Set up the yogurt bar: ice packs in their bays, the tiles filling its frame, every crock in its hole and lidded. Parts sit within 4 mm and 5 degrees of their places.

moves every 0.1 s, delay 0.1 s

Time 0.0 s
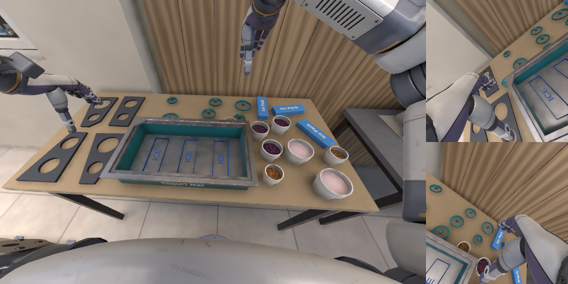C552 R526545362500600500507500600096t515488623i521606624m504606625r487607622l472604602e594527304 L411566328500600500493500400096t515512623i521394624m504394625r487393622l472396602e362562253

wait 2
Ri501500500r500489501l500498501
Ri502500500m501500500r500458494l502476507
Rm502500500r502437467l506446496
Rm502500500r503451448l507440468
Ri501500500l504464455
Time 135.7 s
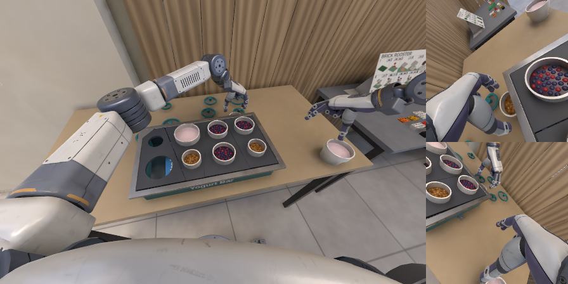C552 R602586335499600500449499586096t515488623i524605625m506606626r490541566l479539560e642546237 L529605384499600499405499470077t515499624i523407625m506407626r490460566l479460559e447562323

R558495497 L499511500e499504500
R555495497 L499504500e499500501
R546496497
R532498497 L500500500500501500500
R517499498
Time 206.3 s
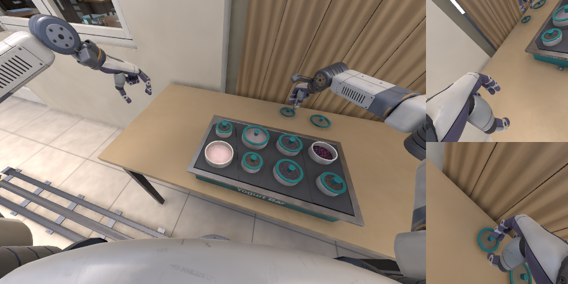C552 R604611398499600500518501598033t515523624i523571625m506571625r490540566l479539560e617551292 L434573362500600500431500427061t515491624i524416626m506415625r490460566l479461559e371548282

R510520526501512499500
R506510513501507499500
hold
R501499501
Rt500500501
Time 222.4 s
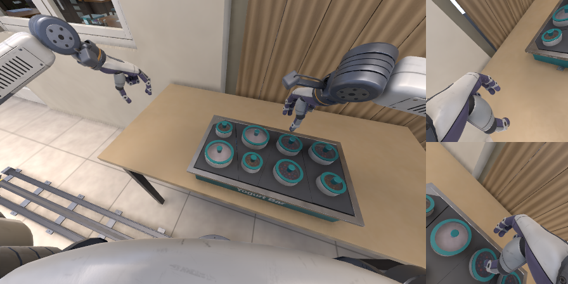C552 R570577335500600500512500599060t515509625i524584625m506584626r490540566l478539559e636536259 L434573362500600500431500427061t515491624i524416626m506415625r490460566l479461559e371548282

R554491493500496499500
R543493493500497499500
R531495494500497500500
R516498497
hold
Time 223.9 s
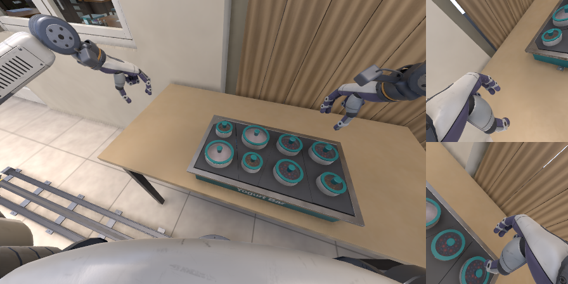C552 R593573332500600500506500600060t515509625i524584625m506584626r490540566l478539559e641544243 L434573362500600500431500427061t515491624i524416626m506415625r490460566l479461559e371548282

done
